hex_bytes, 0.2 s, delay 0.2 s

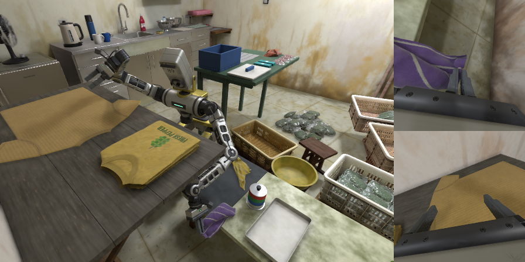R -544 362 978, -75 46 -48, -54 -1 84, 110. L 2 976 554, 18 82 -55, -69 -30 -66, 7. Base. Camera 1003, -1 56 83, 100 2 0

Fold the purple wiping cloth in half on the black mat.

80080080080080080000079B8757ED7837E1821F29800800800
